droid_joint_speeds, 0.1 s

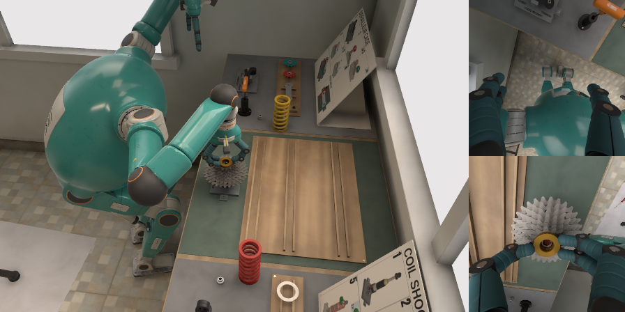R joints 129 123 -64 134 -58 104 50, 319 -361 93, 0 -1 -100, -100 9 0, 32, tips 0 -26 129, 12 23 131, -12 23 131. L joints 161 68 -63 112 -39 111 5, 313 119 251, 0 0 -100, 0 -100 0, 126, tips 0 75 145, 12 -74 147, -12 -74 147. Torso joints 259. Base. Camera 158 -1207 958, 16 70 -70, 98 -22 0

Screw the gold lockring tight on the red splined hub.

[0.10, -0.01, -0.10, 0.01, -0.03, 0.01, 2.16, 0.86, 0.000, 0.000, 0.000, 0.000, 0.000, 0.000, 0.000, 0.000, 0.000, 0.00, 0.00, 0.00, -0.01, 0.00, 0.00, 0.00, 0.00, 0.000, 0.000, 0.000, 0.000, 0.000, 0.000, 0.000, 0.000, 0.000, -0.001, 0.000, 0.000, 0.00]
